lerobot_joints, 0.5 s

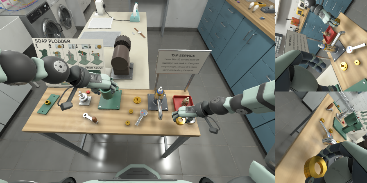R joints 136 32 -10 124 -22 -13 -100, 377 -219 66, 1 1 -100, 28 96 1, 41, tips 12 13 104, 20 66 106, 5 67 105, -9 36 47. L joints 169 26 12 132 -4 -15 -79, 415 128 260, 28 7 -96, -24 97 0, 40, tips 13 -13 105, 20 -65 105, 5 -66 105, -8 -33 55. Torso joints 820. Base. Head 0 53. Camera 127 -1 645, 60 0 -80, 0 -100 0
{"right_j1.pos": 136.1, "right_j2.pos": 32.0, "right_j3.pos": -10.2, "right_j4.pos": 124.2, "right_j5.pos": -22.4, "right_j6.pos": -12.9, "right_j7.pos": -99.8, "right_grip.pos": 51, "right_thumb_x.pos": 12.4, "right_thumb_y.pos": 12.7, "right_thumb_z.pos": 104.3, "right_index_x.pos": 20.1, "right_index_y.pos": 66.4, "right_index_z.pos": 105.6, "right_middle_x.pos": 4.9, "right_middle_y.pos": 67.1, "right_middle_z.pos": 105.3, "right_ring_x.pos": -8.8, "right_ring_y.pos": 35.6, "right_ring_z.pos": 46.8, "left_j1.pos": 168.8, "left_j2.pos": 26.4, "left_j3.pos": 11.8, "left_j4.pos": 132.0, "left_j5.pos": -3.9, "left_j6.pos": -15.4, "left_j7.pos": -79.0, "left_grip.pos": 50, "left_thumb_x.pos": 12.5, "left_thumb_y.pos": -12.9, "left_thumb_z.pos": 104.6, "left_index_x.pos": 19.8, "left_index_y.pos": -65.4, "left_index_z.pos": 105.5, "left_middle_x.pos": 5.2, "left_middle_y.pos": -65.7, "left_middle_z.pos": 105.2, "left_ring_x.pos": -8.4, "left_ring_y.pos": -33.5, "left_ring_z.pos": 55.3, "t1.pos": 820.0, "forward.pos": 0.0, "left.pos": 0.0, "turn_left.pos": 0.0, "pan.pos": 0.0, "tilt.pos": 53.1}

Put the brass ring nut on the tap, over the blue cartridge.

{"right_j1.pos": 143.1, "right_j2.pos": 24.0, "right_j3.pos": -0.2, "right_j4.pos": 113.2, "right_j5.pos": -21.1, "right_j6.pos": -28.9, "right_j7.pos": -85.1, "right_grip.pos": 33, "right_thumb_x.pos": 14.3, "right_thumb_y.pos": 34.5, "right_thumb_z.pos": 99.5, "right_index_x.pos": 18.8, "right_index_y.pos": 55.1, "right_index_z.pos": 104.1, "right_middle_x.pos": 4.9, "right_middle_y.pos": 56.2, "right_middle_z.pos": 102.9, "right_ring_x.pos": -8.8, "right_ring_y.pos": 35.2, "right_ring_z.pos": 47.5, "left_j1.pos": 168.9, "left_j2.pos": 26.5, "left_j3.pos": 11.7, "left_j4.pos": 132.1, "left_j5.pos": -3.9, "left_j6.pos": -15.3, "left_j7.pos": -79.1, "left_grip.pos": 50, "left_thumb_x.pos": 12.5, "left_thumb_y.pos": -12.2, "left_thumb_z.pos": 104.5, "left_index_x.pos": 19.8, "left_index_y.pos": -65.4, "left_index_z.pos": 105.4, "left_middle_x.pos": 5.1, "left_middle_y.pos": -66.0, "left_middle_z.pos": 105.1, "left_ring_x.pos": -8.4, "left_ring_y.pos": -33.5, "left_ring_z.pos": 55.1, "t1.pos": 820.0, "forward.pos": 0.1, "left.pos": 0.0, "turn_left.pos": 0.0, "pan.pos": 0.0, "tilt.pos": 53.1}
